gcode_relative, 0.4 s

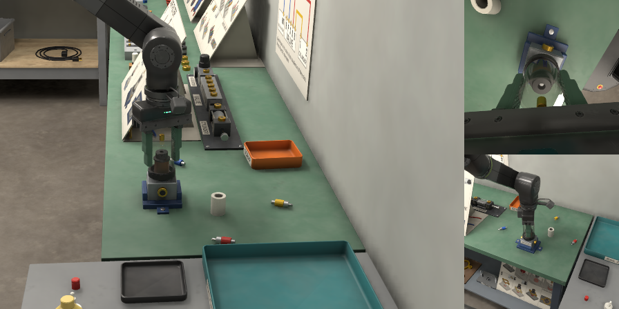R 528 -106 97, 0 0 -100, -94 -35 0, 50. Base. Camera 395 -1542 752, 17 90 -41, 98 -17 4

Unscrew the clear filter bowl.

G91 G1 X0.0 Y0.0 Z0.0 A0.0 B0.0 C0.7 S61.1
